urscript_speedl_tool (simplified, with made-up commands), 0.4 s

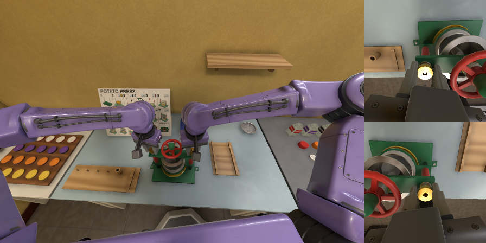R 41 462 243, 0 100 0, 99 0 17, 27. L -128 466 252, 0 100 0, 97 0 -26, 29. Base. Head -6 49. Camera 669, 0 75 66, 100 0 0

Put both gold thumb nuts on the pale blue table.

right: speedl(in_tool([0.000, 0.000, 0.000, 0.00, 0.00, 1.57]), a=5)
right: rq_move(209)
left: speedl(in_tool([0.001, 0.000, -0.007, 0.00, 0.02, -1.57]), a=5)
left: rq_move(201)
set_base([0.000, 0.000, 0.000])
set_head([0.00, 0.00])
